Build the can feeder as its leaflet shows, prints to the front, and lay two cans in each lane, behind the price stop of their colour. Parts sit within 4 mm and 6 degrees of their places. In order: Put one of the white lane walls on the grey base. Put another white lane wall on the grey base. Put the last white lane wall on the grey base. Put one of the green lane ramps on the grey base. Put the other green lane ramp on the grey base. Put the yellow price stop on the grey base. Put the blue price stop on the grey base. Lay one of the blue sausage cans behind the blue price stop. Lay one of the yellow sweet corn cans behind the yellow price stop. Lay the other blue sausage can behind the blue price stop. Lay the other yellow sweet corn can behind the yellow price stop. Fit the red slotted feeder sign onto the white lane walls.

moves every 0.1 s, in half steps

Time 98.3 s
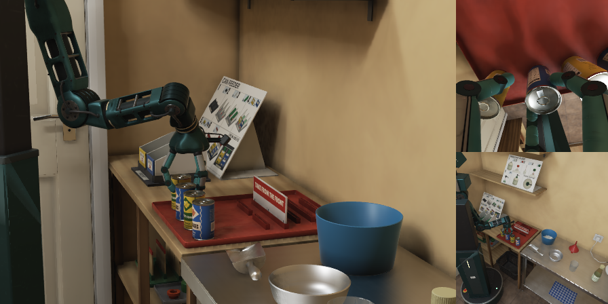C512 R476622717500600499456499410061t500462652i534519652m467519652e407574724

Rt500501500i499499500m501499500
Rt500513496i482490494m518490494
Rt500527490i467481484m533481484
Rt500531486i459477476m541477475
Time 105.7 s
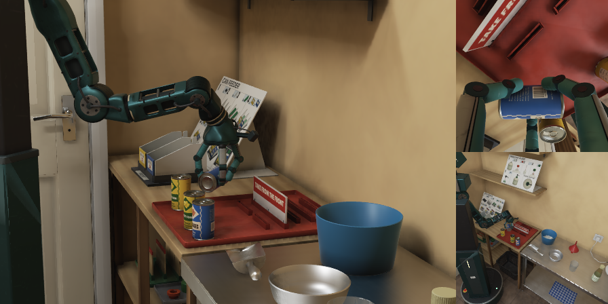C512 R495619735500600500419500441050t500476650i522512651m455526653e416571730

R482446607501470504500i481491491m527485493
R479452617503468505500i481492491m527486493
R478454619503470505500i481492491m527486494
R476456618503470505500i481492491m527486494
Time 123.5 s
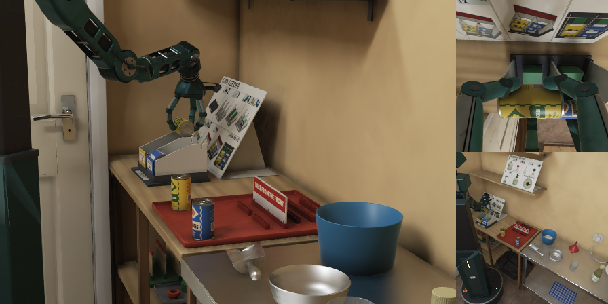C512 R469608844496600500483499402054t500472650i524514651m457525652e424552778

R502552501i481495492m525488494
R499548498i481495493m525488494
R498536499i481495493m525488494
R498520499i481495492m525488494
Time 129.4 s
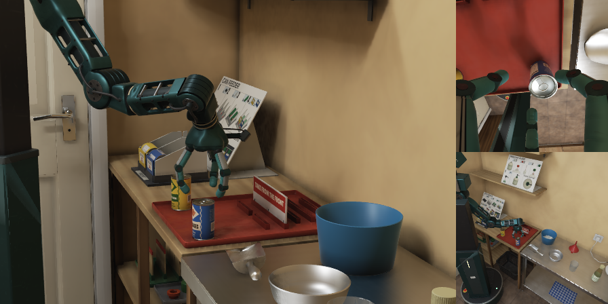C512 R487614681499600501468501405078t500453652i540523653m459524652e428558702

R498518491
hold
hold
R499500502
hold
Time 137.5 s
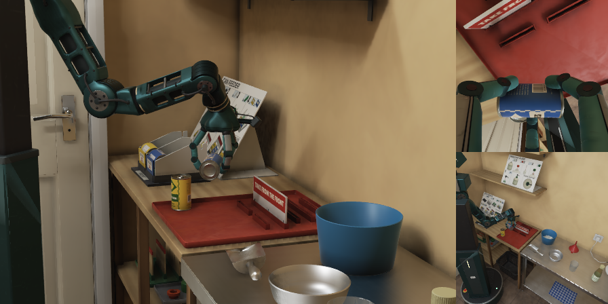C512 R493610727495600500442497419057t500469650i527515651m458524652e423567724

R489470619501478504500
R487472619499480502500
R486470621499480502500
R486470623499478502500
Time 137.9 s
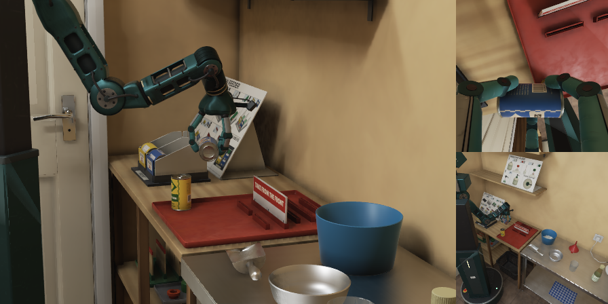C512 R491604750494600498454495412057t500469650i527515651m458524652e424567734

R486470621500478500500i483492493
R484472620502480501500i483492493
R480472619502482501500i483492493
R480474619500482500500i483492493
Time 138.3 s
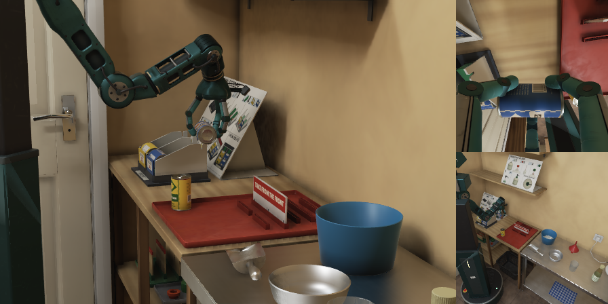C512 R487598779494600496469495405057t500469650i527515651m458524652e427565745

R476482620500484500500i483492493
R473488621502486499500i483492493
R470498618505488497500i483492493
R467508613505490497500i483492493
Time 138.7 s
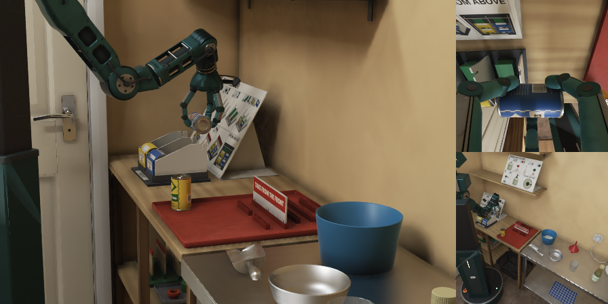C512 R483596802495600497478496403057t500469650i527515651m458524652e427561757

R467518599504494499500i483492493
R473526580504496499500i483492493
R484532549i483492493
R491532523503498497500i483492493
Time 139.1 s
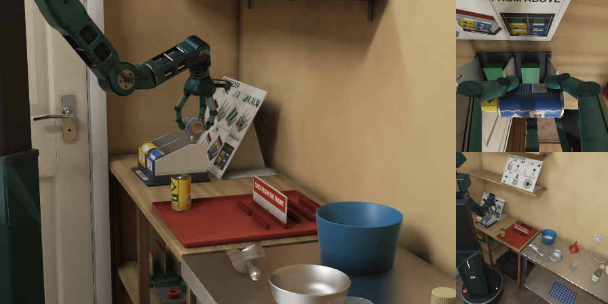C512 R477602820496600498482498402057t500469650i527515651m458524652e425560764

R496520505i483492493
Ri483492493
Ri483493493
Ri483493493m524487494
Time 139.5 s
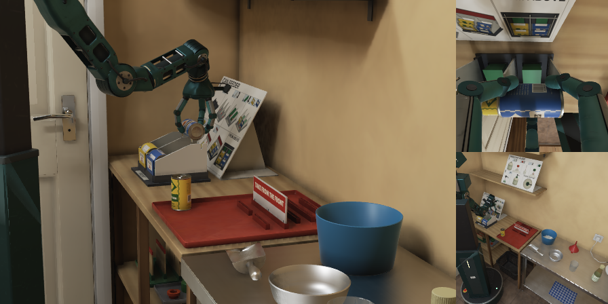C512 R477604820497600499482499402057t500469650i527515651m458524652e424560764

R500502500i483493493
R502518499501498502500i483493493
R502536499i483493493
R502550499501498502500i483493493
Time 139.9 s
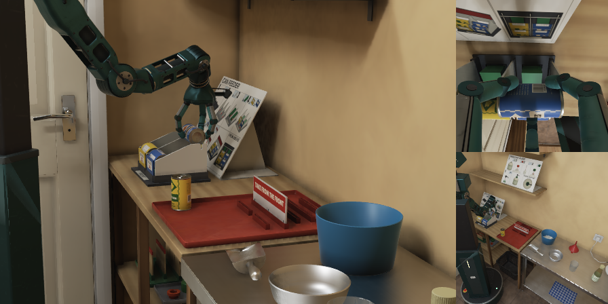C512 R477610820496600500483499401057t500469650i527515651m458524652e424561764

R501554498i483493493
R500546500i483493493
R498536501i483493493
R498518499i483493493
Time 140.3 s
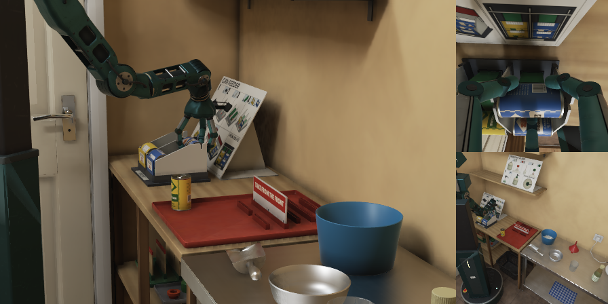C512 R477619820495600500484499401057t500469650i526515651m458524652e424561763

Ri483494493
Ri483494493
R500498500i483494493
R500500500i483494494
R502506501501500498500i483494494
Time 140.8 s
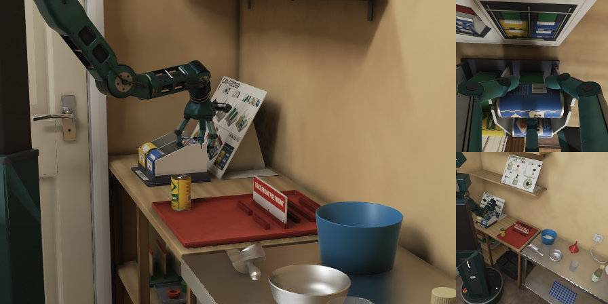C512 R477619820496600500484499401057t500469650i526515651m458524652e424561763

R502512501t500505499i487495496m519490496
R500510500t500502500i495498499m506497500
Rt500499500i501500500m499500500
R500500500
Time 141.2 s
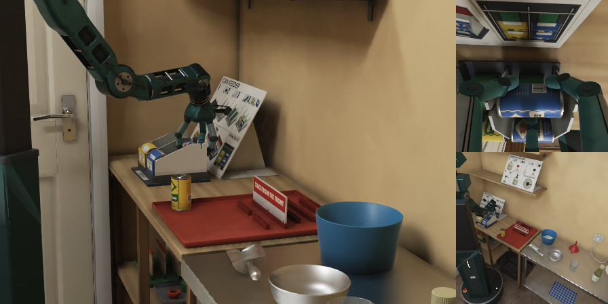C512 R478621820497600500484500401059t500468651i527516651m456525653e424561763

Rt500498500i502501500m499500500
Rt500497500i502501500m499500500
Rt500491501i507504500m496502500
Rt500484501i515509500m491505499
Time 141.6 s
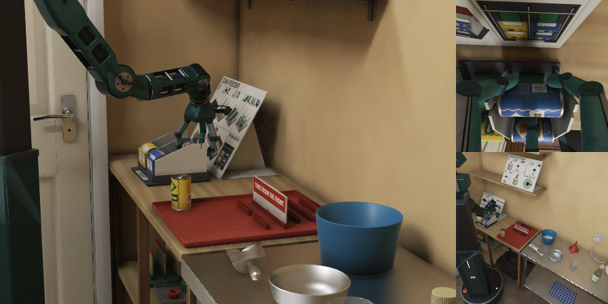C512 R478621820497600500484500401064t500466650i529517651m455526653e424561763

Rt500480502i519511501m488507500
Rt500485501
Rm495503500
R500498500t500497500
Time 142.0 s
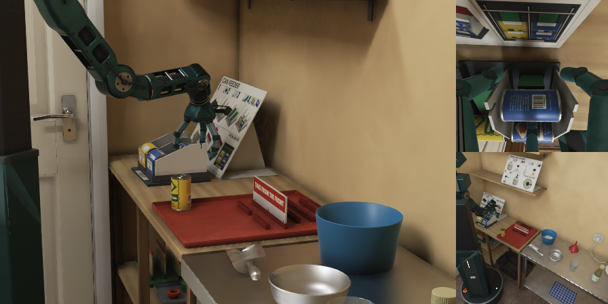C512 R478621820497600500484500401102t500444652i548528652m442533653e424561763

R500480500
R500456500t500499500
R500438500m501499500
R499430498t500501500i498499500
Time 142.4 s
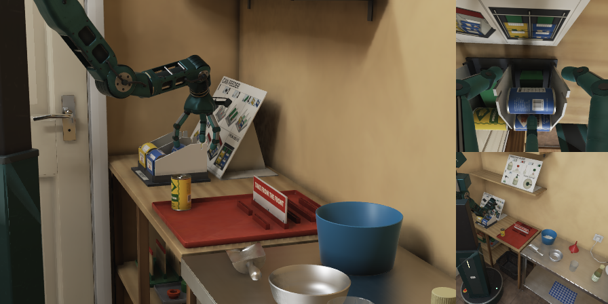C512 R478613820497600501484500401104t500443652i549528652m442533653e424561763

R499434481500504500500t500507500i496497500m505497500
R501442459502508501500t500509500m510494500
R501464425501512502500i496497500m510494500
R501486394501518502500i496497500m510494500
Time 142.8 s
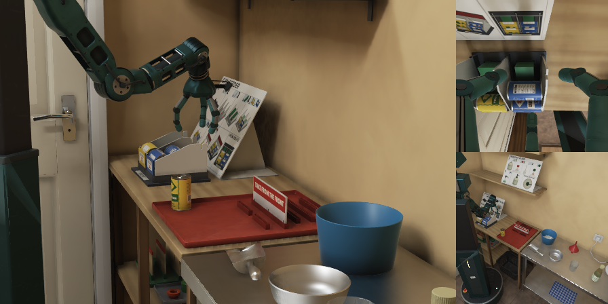C512 R478601812497600502478501402088t500451652i545526652m451528653e423563759

R498502377501522502500m502499500
R497508374500522500500t500513498i483490497m515492498
R494512376498522499500t500501500i498499500m503498500
R494516377498524499500m502499500
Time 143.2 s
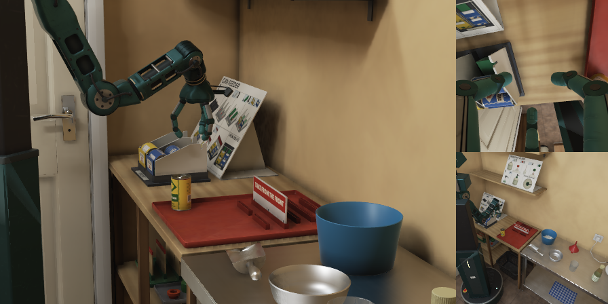C512 R477602785497600504463502407067t500459652i534520651m462522652e415571745

R493518379496524499500
R494518377496524499500
R494518377496526499500
R492522381496526499500
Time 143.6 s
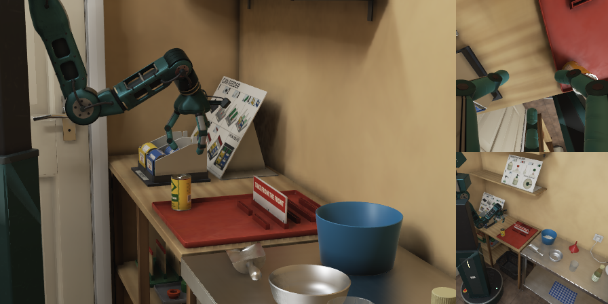C512 R475605762499600503448502414077t500453652i540523652m459523652e406574735

R491528393496522499500
R491532410496518499500
R492534440496514499500
R495534467496508499500
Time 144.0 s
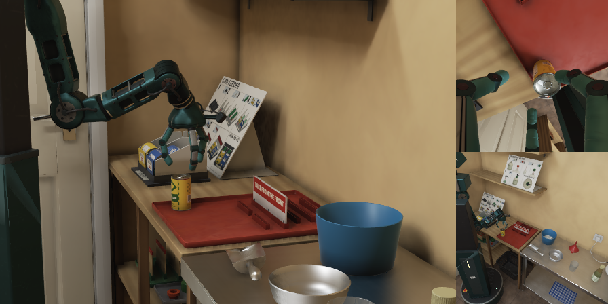C512 R473611741500600502436501424077t500453652i540523652m459523652e399576731

R498524487
hold
hold
hold
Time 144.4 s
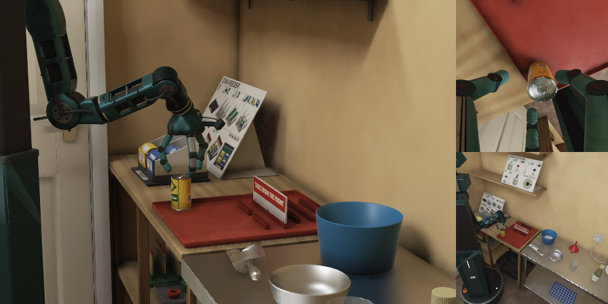C512 R472615738500600500434501425077t500453652i540523652m459523652e398576731

R500516500
R500530500
R500534500498500501500
R500528500
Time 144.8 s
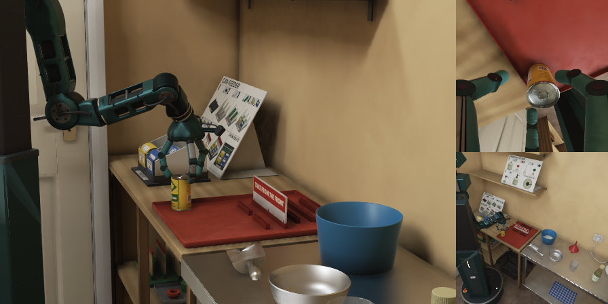C512 R472620738500600500434500425077t500453652i540523652m459523652e397576732

R500516500
hold
hold
Rt500503500i498499500m502499500
Rt500508500i493496500m507496500
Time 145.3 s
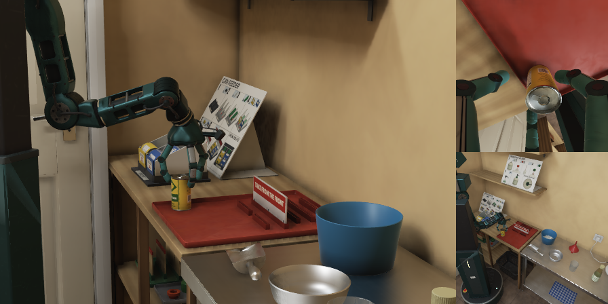C512 R472622738500600499434499425075t500455652i540523652m460523652e396576732

Rt500505500i496498500m504498500
Rt500509498i488493497m512493497
Rt500502500i498499500m502499500
Rt500504501m504498501
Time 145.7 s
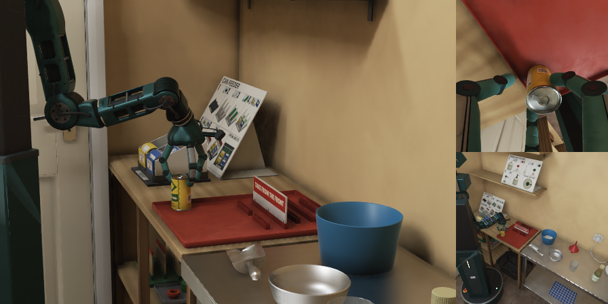C512 R472622738500600499434499425061t500462652i534519652m466519652e396576732

Rt500503500i494497499m506497499
Rt500517495i477487492m523487492
Rt500527488i463479481m536479481
Rt500523489i464479480m536479480
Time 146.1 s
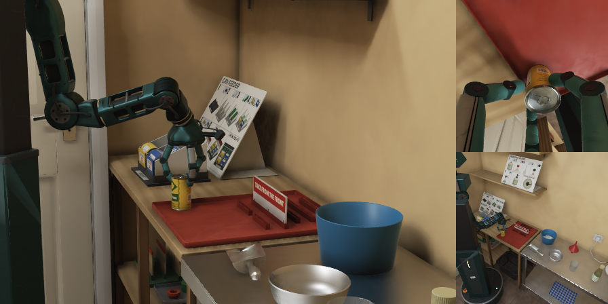C512 R472622738500600499434499425042t500484644i531518652m469518652e396576732

R501498496t500486506i498499501m501499501
R506492485t500477510
R510488472t500477508
R515492454t500493501
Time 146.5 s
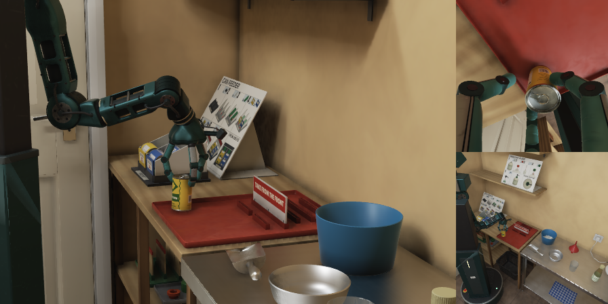C512 R474621734500600499434499425060t500462653i533519653m467519654e398576731

R517498447t500501499i496497499m504498499
R514504458i495497499m505497499
R510508478
R512504501i494497498m506497498
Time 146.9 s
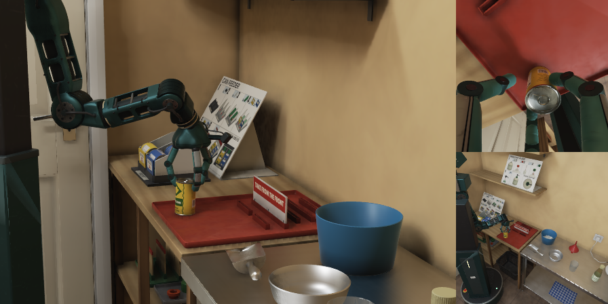C512 R477622727500600500434499425058t500465652i532519653m467519653e402575729

R520500518m507496498
R531502536i494497498
R541506547m508496498
R544514550i493496498
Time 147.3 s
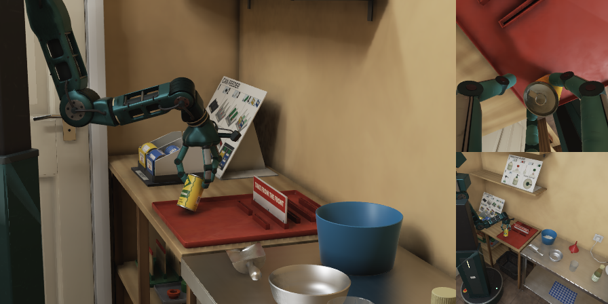C512 R482622733500600499434499425057t500465652i532519653m467519653e407574730

R542524550m508495498
R537536546i492496498m509495498
R533542539
R525542528i492495498m510494497
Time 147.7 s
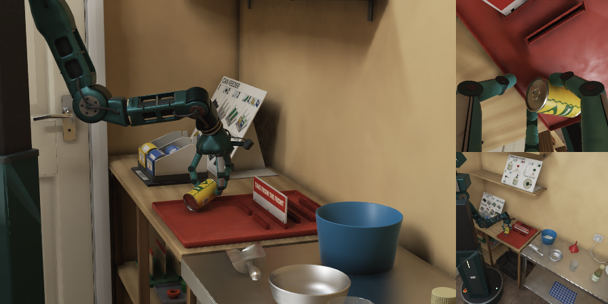C512 R491629743499600499434498425057t500465652i532519653m467519653e414572732

R515536519t500496500i495497498m506496498
R507520510t500491500i501500499m501500498
Rt500491500i502501498m499501498
R500500500i503502499m498501499
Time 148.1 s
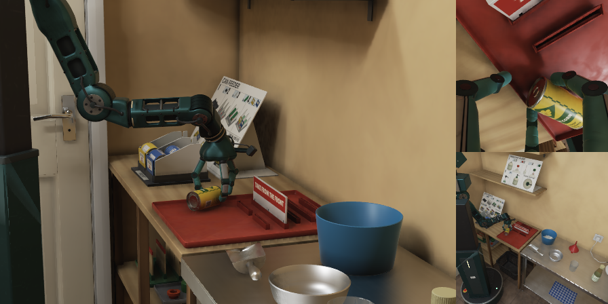C512 R493634745500600499434499425065t500456652i535520652m466519651e416571733

Rm497502499
Ri503502500m496502500
R499500498500502500500t500499500i504502501m495503501
R496500491500512500500t500493500i509505501m491505501
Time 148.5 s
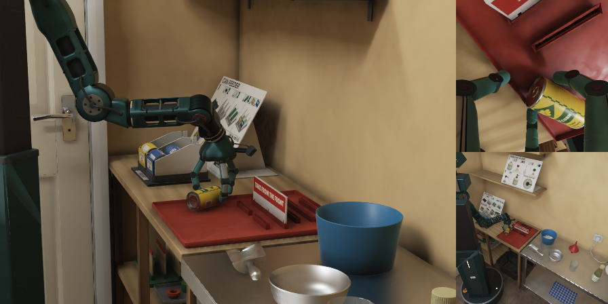C512 R493634745500600499434499425071t500455652i538522652m463522651e415571733

R492500483500522500500m492505501
R491500481500528500500
R490500478500530500500t500498500
R490500478500530500500
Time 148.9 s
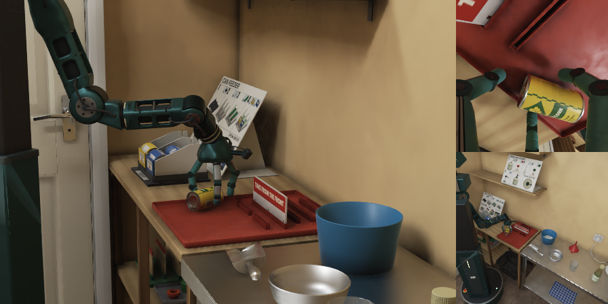C512 R491634740500600500419500441087t500448652i545526652m455526652e411573732

R490500478500530500500
R490500478500530500500
R492500479500530500500
R491500481498528499500
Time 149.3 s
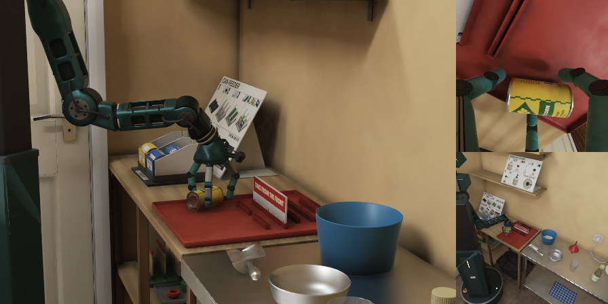C512 R489634736500600500409500459088t500448652i545526652m455526652e407574732

R492500483498522499500
R496500491500512500500
hold
hold
hold
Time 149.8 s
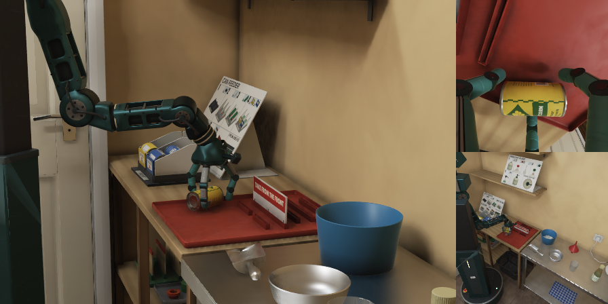C512 R488634734500600500405500468088t500448652i545526652m455526652e406575732

R498500499498504499500
R496498499499508498500t500503500i498499500m502499500
Rt500505500i496497500m504497500
Rt500505500
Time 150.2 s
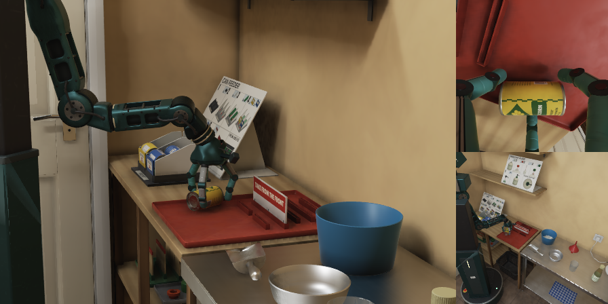C512 R488634734501600499404500472083t500450652i543525652m456525652e404575732

R500500500t500505500i496498500m504497500
Rt500505500i496498500m504498500
Rt500505500i496498500m504498500
Rt500505500i496498500m499500500
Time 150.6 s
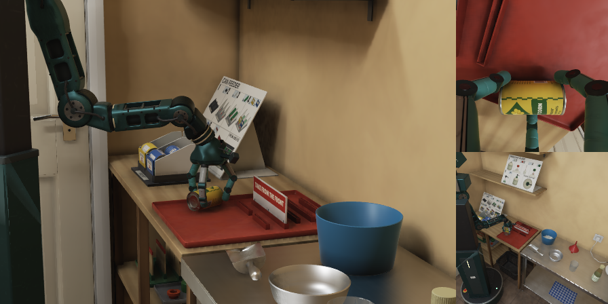C512 R488634734501600499404500472073t500456652i539522652m460523652e404575732

Rt500505500i496498500
Rt500505500i496497500
Rt500505500i496497500
Rt500505500i496497500
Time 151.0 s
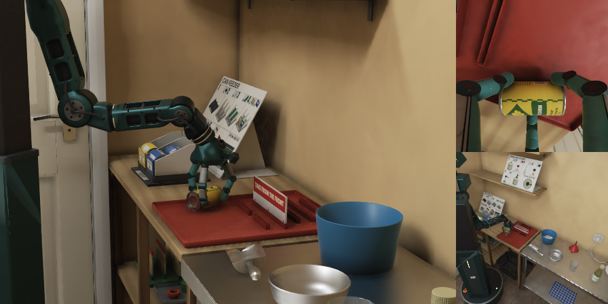C512 R488634734501600499404500472068t500461653i534520653m458524652e404575732

Rt500505500i496497500
Rt500505500i496497500
Rt500506500i500500499
Rt500506500i501500500m501500500
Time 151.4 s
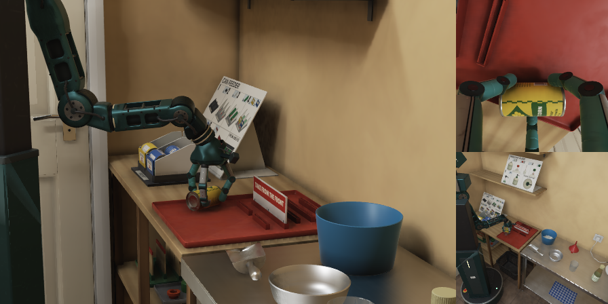C512 R488634734501600499404500472063t500466653i531518653m457525653e404575732

Rt500504499i495497499m506497500
Rt500509496i486492496m515492497
Rt500515494i479488492m523487494
R498496499t500515494m525486493
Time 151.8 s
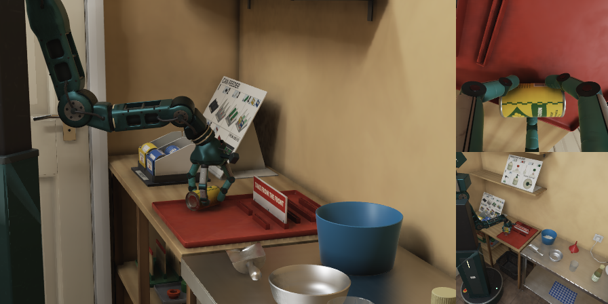C512 R487634734501600499404500472056t500471651i526515651m457525652e404575732

R500478500m526485493
R499456502t500509496i486493494m524486494
R500434508502498501500t500509497i486493494
R498422522502494501500i485494494
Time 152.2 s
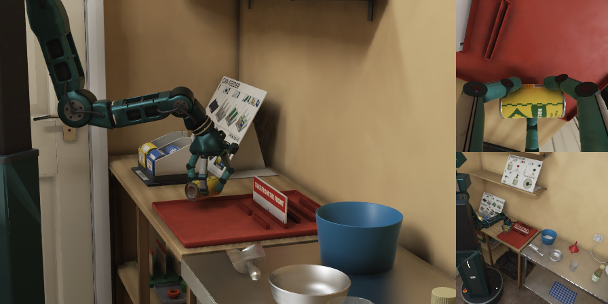C512 R487628734501600499404500472053t500473650i524514651m457525652e404575732

R497424555501484502500i485494494
R491434589503474503500i485495494
R488444609505468504500i485495494
R486450613505466504500i485496494
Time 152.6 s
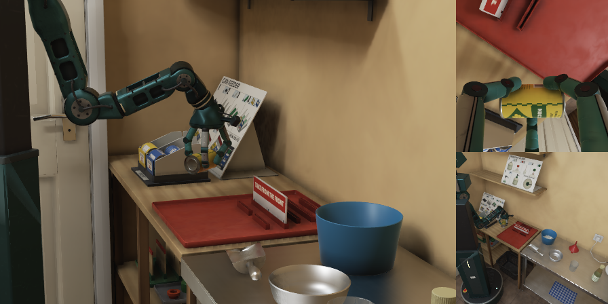C512 R486612751499600502410500456053t500473651i524514651m457525652e408574735

R486454613505466504500i485496495
R484456614505466504500i484497495
R481456615505466504500i484497495
R481456615504468501500t499508497i484498494
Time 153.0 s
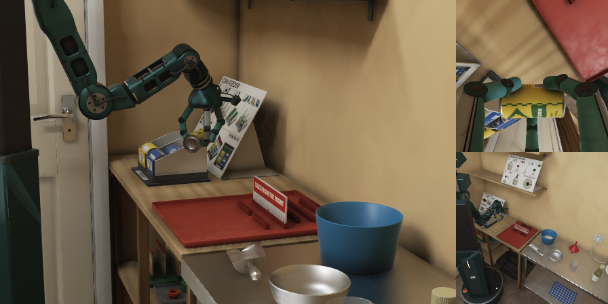C512 R483602776497600504424500435053t500473651i524514651m457525652e414571743

R481460615504468501500t499508497i484498494
R480464615504466501500t499508497i484498494
R479470617504466501500t499508497i484499495
R478478619502468501500i484499495
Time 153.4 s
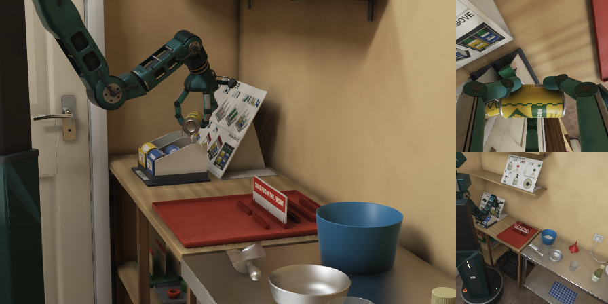C512 R478595801495600505443501418053t500473651i524514651m457525652e420566754

R476488620500468500500t499508498i484499495
R474496619500466500500t499508498i484500495
R472506619499466498500t499508498i484500495
R472516613499468498500t499507497i484500495
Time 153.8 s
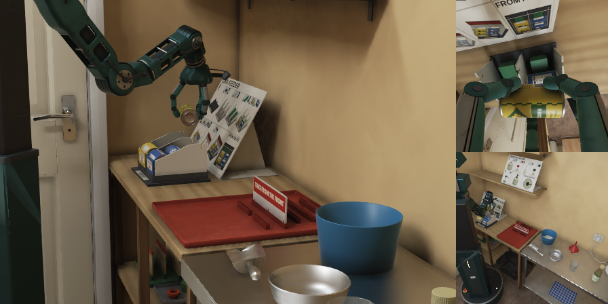C512 R474594823494600502462500408053t500473651i524514651m457525652e424559768

R474530597499472498500t499507497i484501495
R478538575499478498500t499507497i484501495
R485540546499486496500t499507497i484502495
R492534521501492496500t499507497i484502495
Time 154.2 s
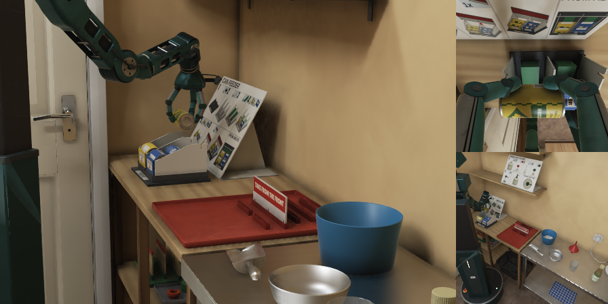C512 R469601843496600498481498402053t500473651i524514651m457525652e424552778

R499520504t499507497i484502495
Rt499507497i484502495
Rt499507497i484502495
Rt499507497i484502495m524485493
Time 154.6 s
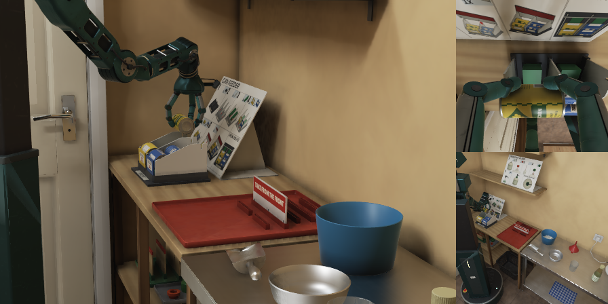C512 R468604844497600499482498402053t500473651i524514651m457525652e423553778

R500502500t499507498i484502495
R503516503t499507498i484502495
R505534504t499507498i484502495
R504548501t499507497i484502495
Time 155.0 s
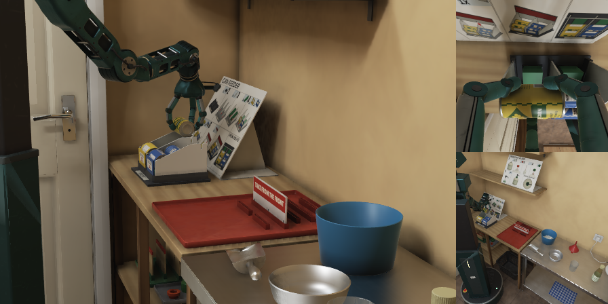C512 R469608845497600499482499402054t500473651i524514651m457525652e424552778

R502554501t499507497i484502495m524485493
R501548498t499507497i484502495m524485493
R500536500t499507497i484502495m524485493
R498520499t499507498i484502496m524485494
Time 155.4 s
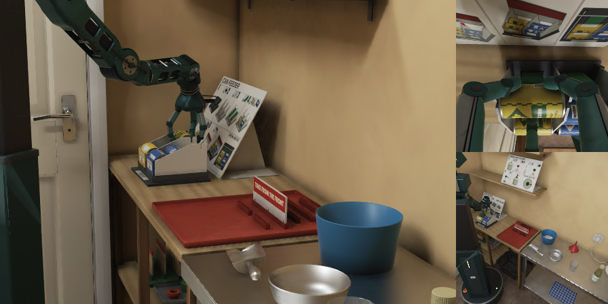C512 R469618845497600499482498402054t500473651i524514651m457525652e424551779

Rt499507498i484502495m524485493
Rt499507498i484502495m524485493
Rt499507497i484502495m524485493
Rt499507497i484502495m524485493
Rt499507497i484502495m524485493
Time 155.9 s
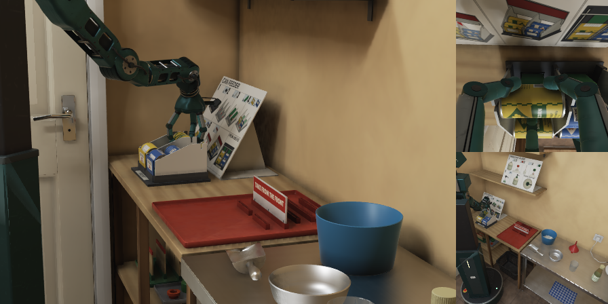C512 R469619845497600499482499402054t500473651i524514651m457525652e424552779

R501502498t499507498i484502496m524485494
R501508498499498502500t499507498i484502496m524485494
R501512498t499503499i493500498m512492498
Rt500500499i499500500m501500500
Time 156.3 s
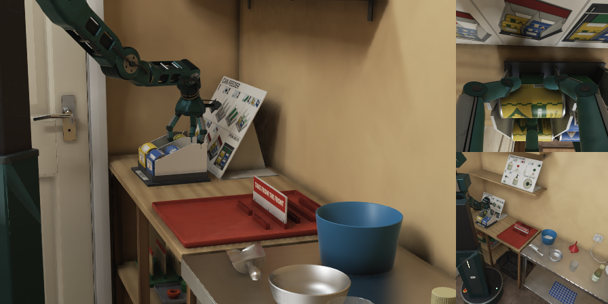C512 R469621844496600499483498401054t500473651i524514651m456525652e425551779

Rt500499500i501500500m499500500
R500498500t500498500i501501500m499500500
Rt500498500i502501500m499500500
R500500500t500497500i502501500m499501500
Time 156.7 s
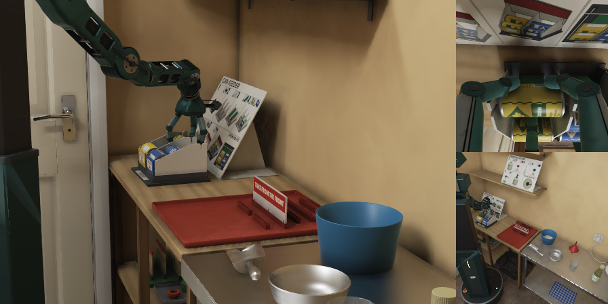C512 R469621844497600499483498401059t500470651i526515651m454527652e425551779

Rt500486501i513508500m494504500
Rt500480501i518510501m489506500
Rt500478501i520511501m486508500
Rt500485501m491505500
